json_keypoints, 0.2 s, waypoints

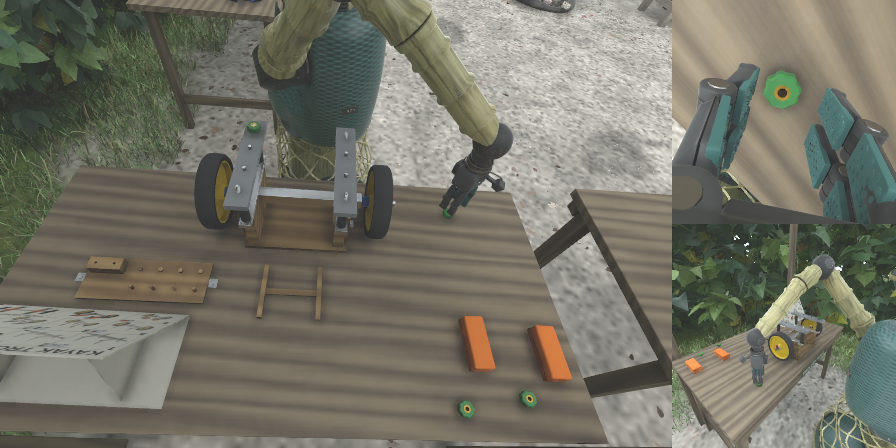R 657 152 68, 0 0 -100, 31 -95 0, 47. Base. Camera 1063 -436 768, -51 26 -82, 35 93 8
{"arm": {"points": [657.3, 151.7, 187.9, 647.1, 183.6, 67.8, 667.8, 119.6, 67.9]}, "base": [0.0, 0.0, 0.000]}

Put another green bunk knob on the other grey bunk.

{"arm": {"points": [657.2, 152.5, 174.6, 646.7, 184.1, 54.6, 667.8, 120.8, 54.6]}}
